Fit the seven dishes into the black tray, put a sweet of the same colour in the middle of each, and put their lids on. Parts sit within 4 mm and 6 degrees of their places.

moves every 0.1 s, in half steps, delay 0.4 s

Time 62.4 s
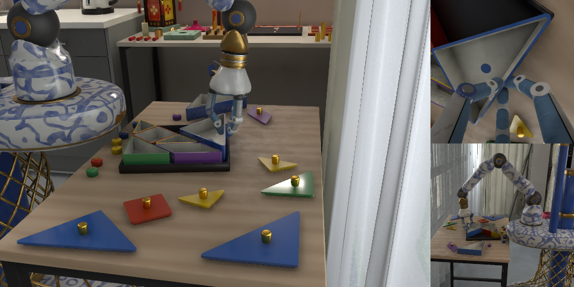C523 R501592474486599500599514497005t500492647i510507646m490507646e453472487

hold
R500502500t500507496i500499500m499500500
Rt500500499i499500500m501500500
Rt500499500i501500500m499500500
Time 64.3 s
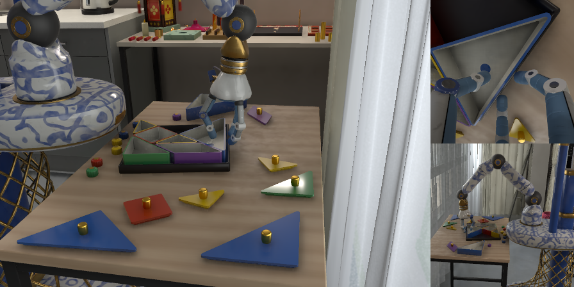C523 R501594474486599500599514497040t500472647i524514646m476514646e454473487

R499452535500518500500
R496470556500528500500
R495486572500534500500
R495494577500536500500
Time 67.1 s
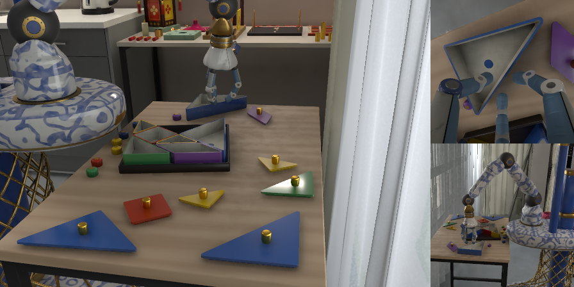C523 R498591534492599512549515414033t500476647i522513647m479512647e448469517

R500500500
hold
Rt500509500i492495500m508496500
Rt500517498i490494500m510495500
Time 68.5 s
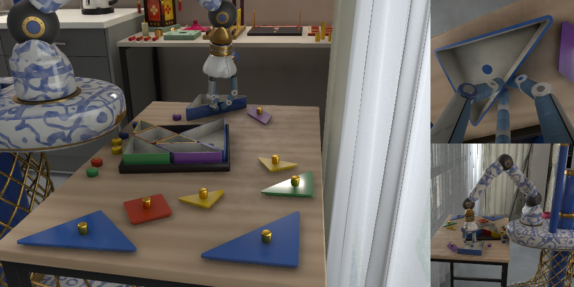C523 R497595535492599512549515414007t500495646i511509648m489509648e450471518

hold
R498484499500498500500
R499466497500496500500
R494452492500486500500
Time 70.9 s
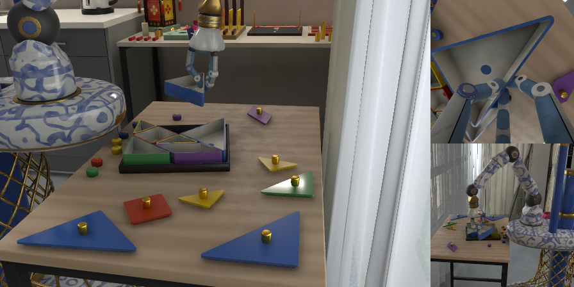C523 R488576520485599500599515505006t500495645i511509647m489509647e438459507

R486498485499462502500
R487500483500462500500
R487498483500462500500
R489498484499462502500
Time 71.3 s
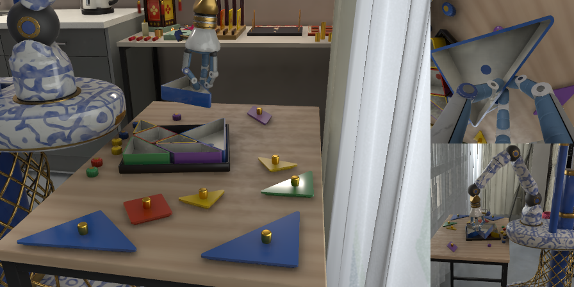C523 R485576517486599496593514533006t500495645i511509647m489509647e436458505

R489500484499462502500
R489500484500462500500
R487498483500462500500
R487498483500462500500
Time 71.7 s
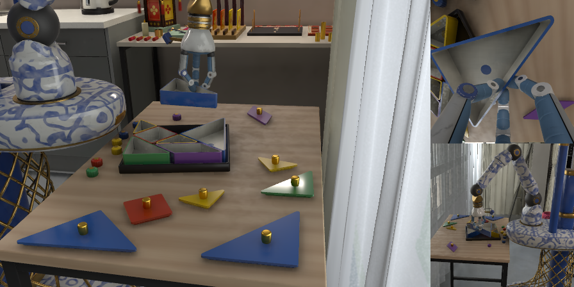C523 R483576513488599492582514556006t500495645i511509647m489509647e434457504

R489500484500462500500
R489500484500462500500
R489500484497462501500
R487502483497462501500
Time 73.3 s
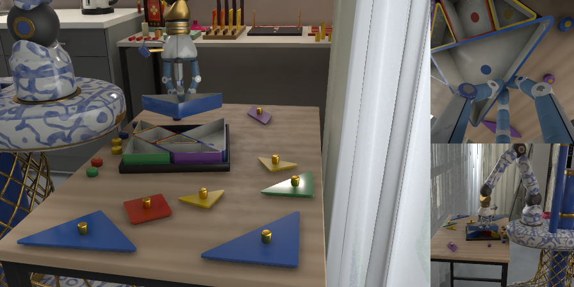C523 R474578501499599486502514599006t500495645i511509647m489509647e425453498

R499528497511502499500
R499534497508500501500
R499536497506500500500
R499536497
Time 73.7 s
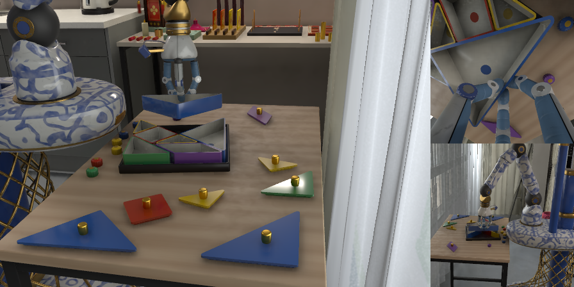C523 R474579501499599486502514599006t500495645i511509647m489509647e426453498

R501532498500500500500
R501530498
R501524498
R500516500
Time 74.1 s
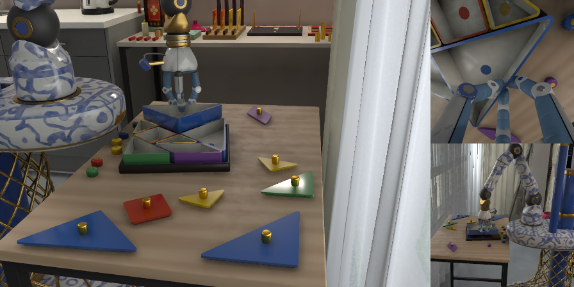C523 R474586501499600493503507600006t500495645i511509647m489509647e431455496

R500506500
hold
hold
hold
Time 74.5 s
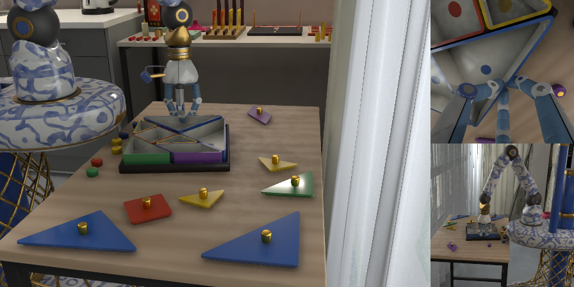C523 R474593501499600494503506600006t500495645i511509647m489509647e437459496

R500502500t500501499i500498500m500498500
Rt500501500i499500500m501500500
Rt500499500i501500500m499500500
Ri502500500m498500500
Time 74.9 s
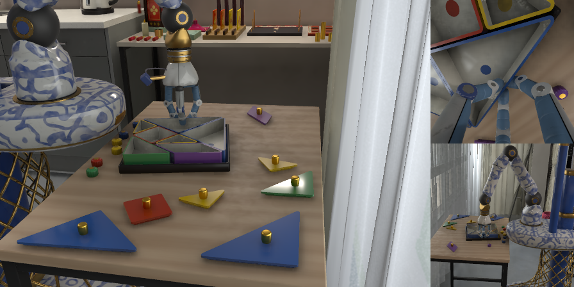C523 R474594501499600493503507600006t500495645i511509647m489509647e438459496

Rt500499499i502501499m497501499
Rt500498500i503501500m497501500
Rt500488500i509503499m491503499
Rt500480501i513505500m487505500
hold
Ri506502500m495502500
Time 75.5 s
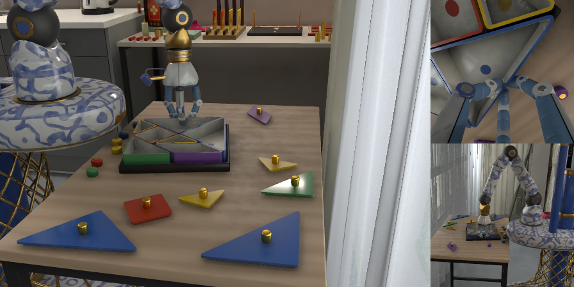C523 R474594501499600493503507600010t500493645i512510647m488510647e438459496

hold
Ri500499500
hold
R499498502
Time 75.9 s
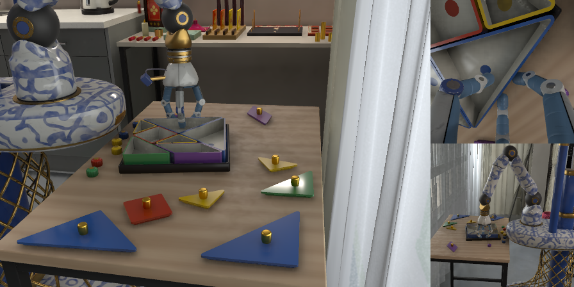C523 R474594501499600493503507600036t500475646i523514647m477514647e438459496

R499492504
R499480502
R499464504503500499500
R497448509506500500500
R493450527515500501500
R488466549525498500500
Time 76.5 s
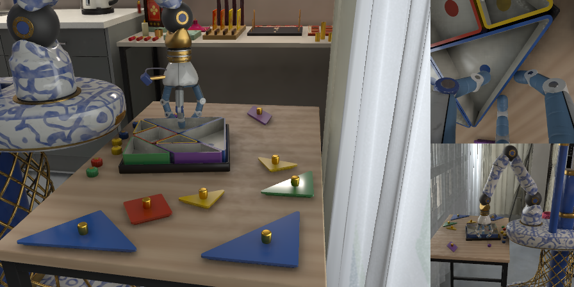C523 R474593501499600493503507600040t500472646i524514647m476514646e437459496

R483486562534498499500
R482502566536498499500
R483516562535498501500
R486532554532498500500
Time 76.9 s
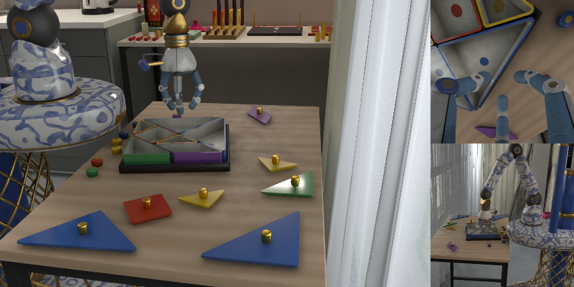C523 R473584504499600499503502600040t500472646i524514647m476514646e429454494

R491540539523500499500
R496538520513500500500
R497526508
hold
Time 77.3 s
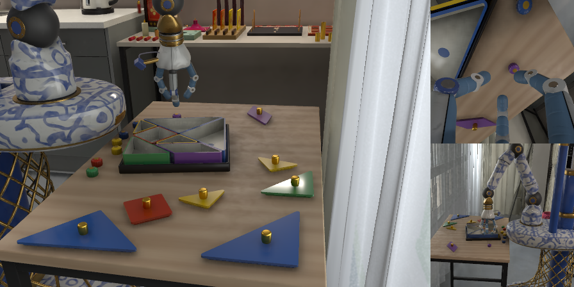C523 R469584518499598522502478598040t500472646i524514647m476514646e428454488

hold
R500500500
hold
Rt500513502i499499500m501499500
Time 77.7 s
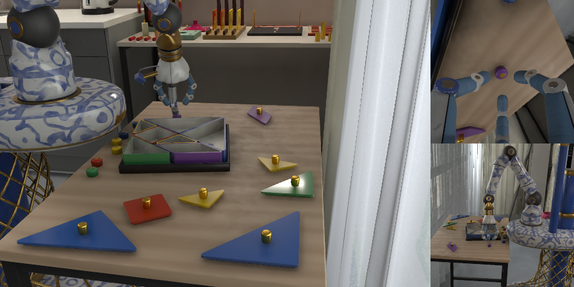C523 R468591524499595532501468595040t500472646i524514647m476514646e436460481

Rt500524493
Rt500530484
Rt500531477i499500500
Rt500524480
Rt500519483
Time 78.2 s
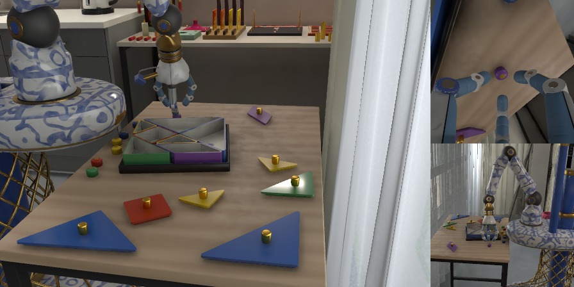C523 R468591524499595533501467595039t500474647i524514647m476514646e436460481

Rt500514487
Rt500508488
hold
Rt500501495
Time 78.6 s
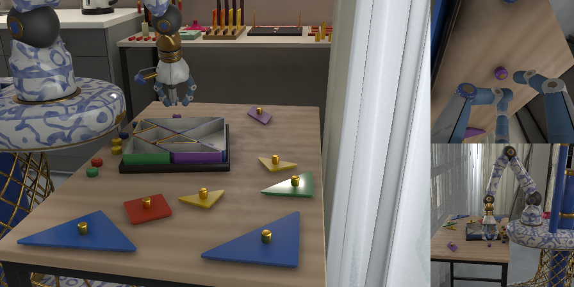C523 R468591524499595533501467595028t500512626i523513647m477514646e436460481

Rt500500495
hold
Rt500500497
R500504500
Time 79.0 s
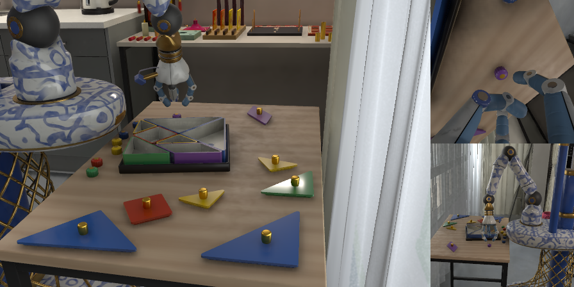C523 R468591524499595533501467595037t500526611i523513647m477514646e436460481

R499514497
R499524497
R501532498t500500501
R500532500
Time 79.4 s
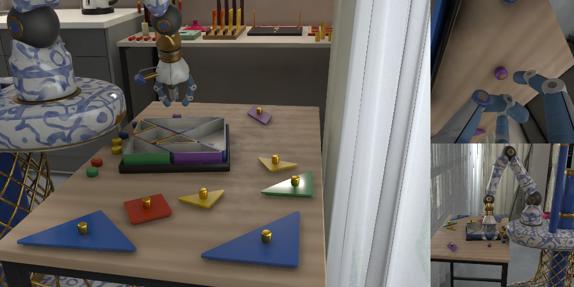C523 R468591524499595533501467595037t500526606i523513647m477514646e436460481

R500524500501500498500t500500502
R498514499t500500502
Rt500500502
Rt500500502
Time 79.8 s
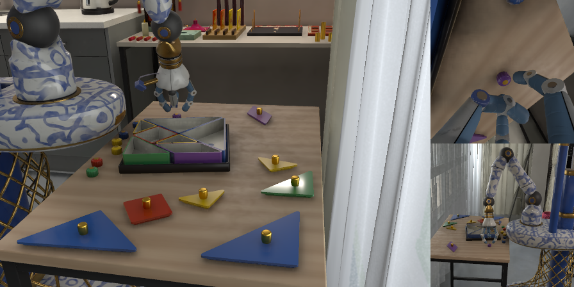C523 R468595524499595533501467595037t500526605i523513647m477514646e441463480

hold
Rt500500501
Ri494496500m507496500
hold
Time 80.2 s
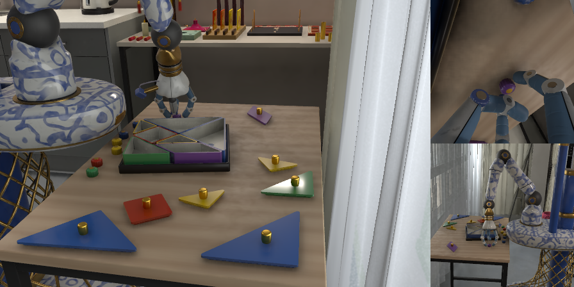C523 R468599523499594533501467594037t500526608i523513647m477514646e444466479

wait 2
Ri496499499m503498500
Ri494499499m504498500
Ri493499498m505498499
Ri492499498m506498498
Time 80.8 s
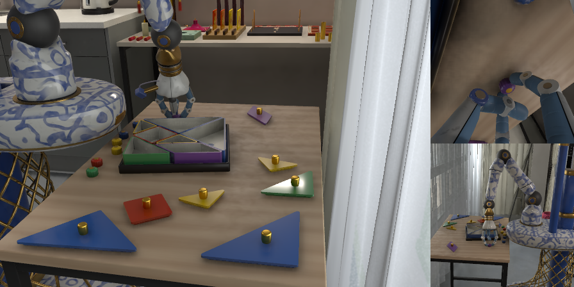C523 R468599523500594533501467594030t500526609i519510647m482510647e444466479

Ri491499497
Rm507499496
hold
hold
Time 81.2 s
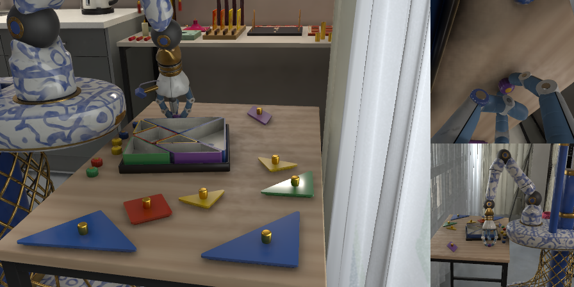C523 R468599523500594533501467594028t500526609i517510647m482509648e444466479

hold
R501486498
R502470494
R502450482
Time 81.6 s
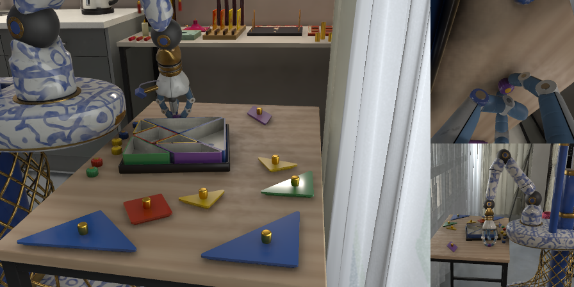C523 R468599523500594533501467594027t500526609i517510647m482509647e444466479

R504440463500502500500
R509448436500506500500e440468490
R512462413499506502500
R515480399499506502500
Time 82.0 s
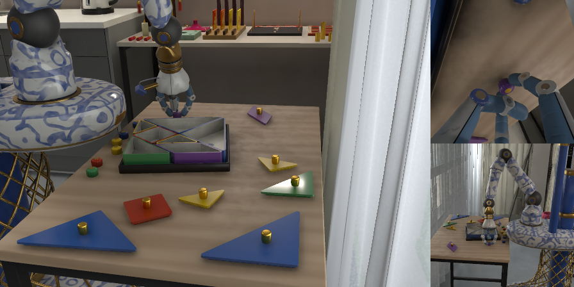C523 R468596523500594533501467594028t500526609i517510647m482509646e441464479

R514492395500508500500
R515498393500508500500
R514500395500508500500
R514500395500508500500
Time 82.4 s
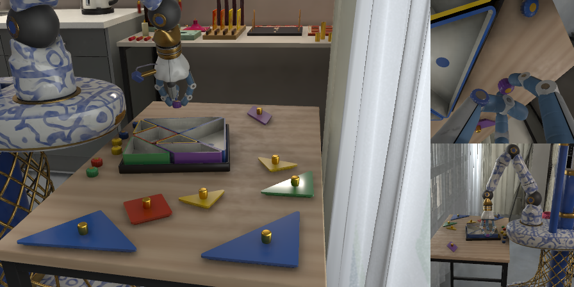C523 R470586510501595533504467594027t500526609i517510647m482509646e429457476

R515500393500508500500
R515500393497508501500
R515502398497508501500
R513504405498506499500
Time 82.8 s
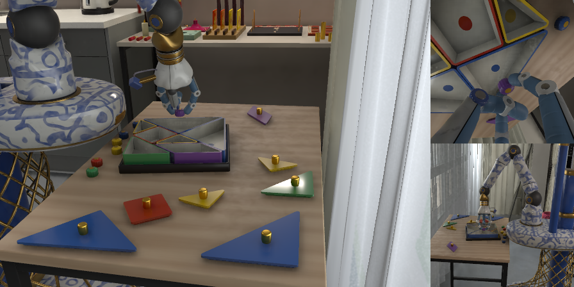C523 R474585488503594533509467594028t500526609i517510647m482509646e425459467

R512506415500506500500
R510506440500504500500
R506508462
R502506482498502499500
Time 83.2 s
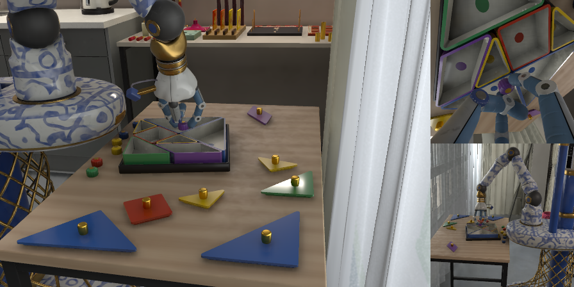C523 R477585465504594533515467593028t500526609i517510647m482509646e424463458

hold
hold
hold
R501514503
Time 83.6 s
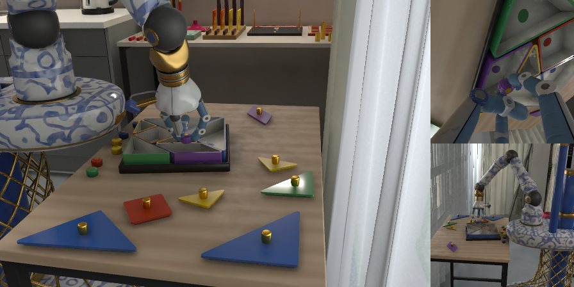C523 R480586452505594533517466593028t500526609i517510647m482509646e425468452

R503528503499500497500
R501536503
R499538502
R500532500
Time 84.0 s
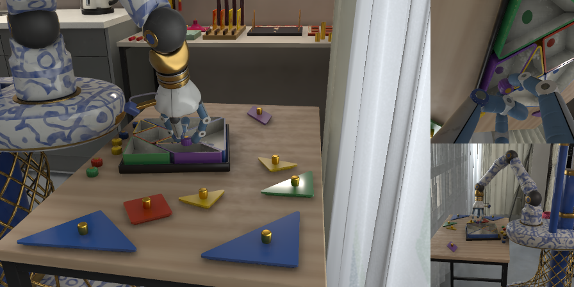C523 R480587451505594533518467593028t500526609i517510647m482509646e425468451

R500522500
R500510500
hold
R500500500
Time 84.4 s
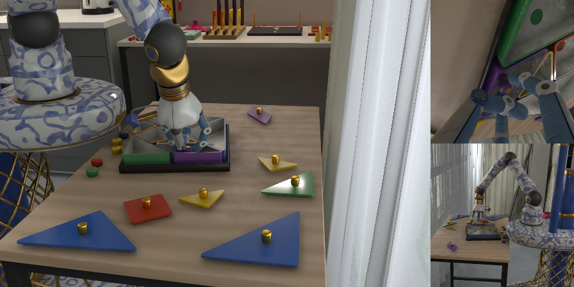C523 R480594451506594532518467593027t500526609i517510647m482509646e427471448

hold
Ri504502500m496502500
Ri507504500m493504500
Ri510505500m491505500
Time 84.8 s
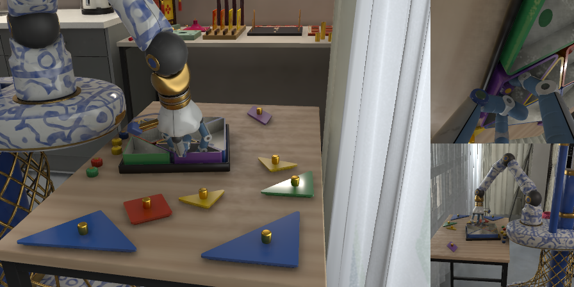C523 R480597451506594532518467593028t500526609i517510647m482509646e428473447

Ri506503500m495503500
Ri501500500m501500500
Ri497498500m505499501
hold
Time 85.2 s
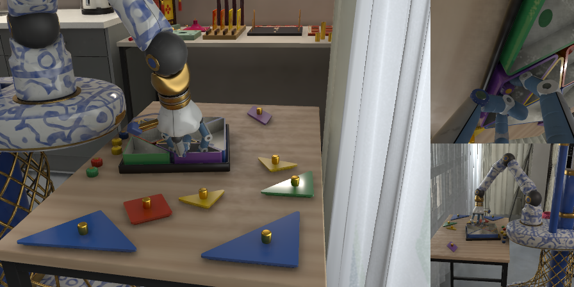C523 R480597451506594532518467593031t500526609i519511647m480510646e428473447

Rm502499500
hold
hold
R500486500
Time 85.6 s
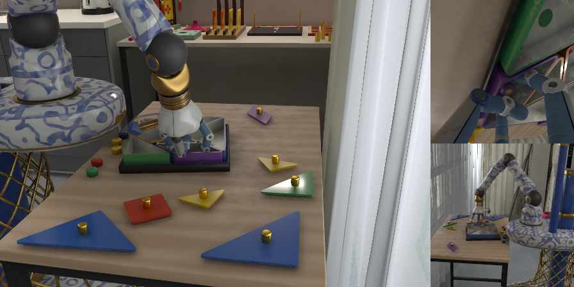C523 R480597451506594532518467593037t500526609i524513647m477513646e428473447

R500470500m500501500
R496448499499502502500
R489434496499504502500
R458444486496510501500
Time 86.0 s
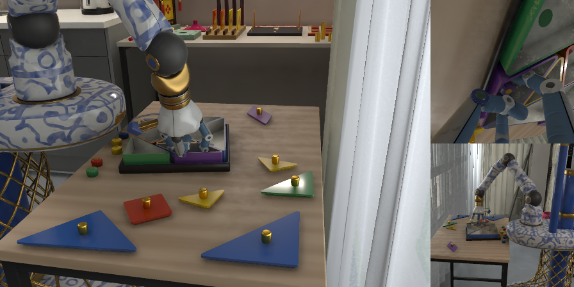C523 R480597451506594532518467593034t500526609i522512647m479512646e428473447

R426466475491516501500
R406484473490520505500
R401494475492520506500
R401500481492518506500
